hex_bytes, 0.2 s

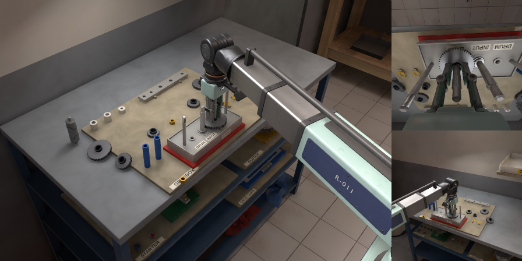R 63 741 916, 0 100 0, -66 0 -75, 23. Base. Camera 826, 1 66 75, 100 -1 0

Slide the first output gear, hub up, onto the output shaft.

800800800800800800A0E800800800
